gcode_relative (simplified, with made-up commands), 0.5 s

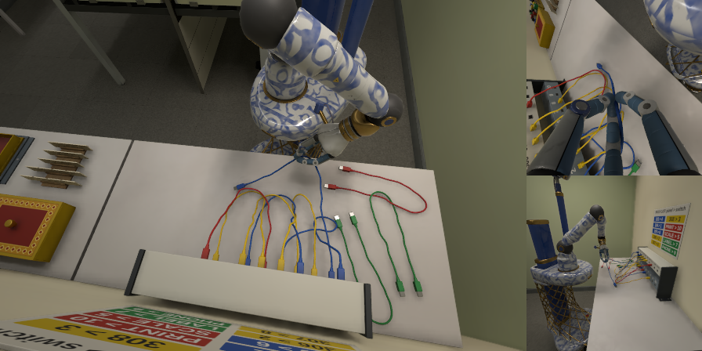R 293 197 942, 43 -55 -71, -43 57 -70, 1, tips 0 -8 148, 9 5 149, -7 1 147. Base. Camera 629 330 1566, -32 -28 -90, -56 83 -5

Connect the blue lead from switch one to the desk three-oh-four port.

G91 G1 X4.0 Y6.0 Z-78.6 A0.0 B0.2 C1.6 S0.0
